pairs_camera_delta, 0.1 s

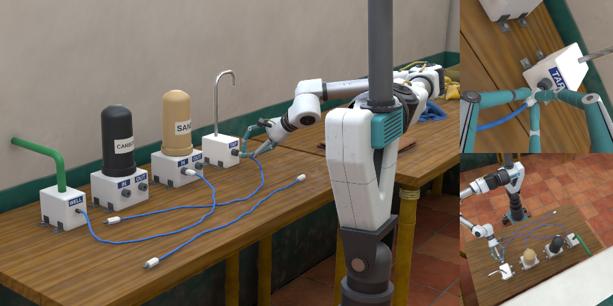R 49 -2 2254, -63 43 65, 29 -64 71, 10, tips 0 -15 198, 4 2 195, -14 5 198. Camera 758, 0 -95 -31

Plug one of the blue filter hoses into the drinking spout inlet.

position x=-7 y=-2 z=+6 rotation rx=+0.2 ry=-0.1 rz=+0.2 grip=-3 thumb thumb_x=-1 thumb_y=+19 thumb_z=-7 index index_x=-16 index_y=-8 index_z=-8 middle middle_x=+26 middle_y=-12 middle_z=-11
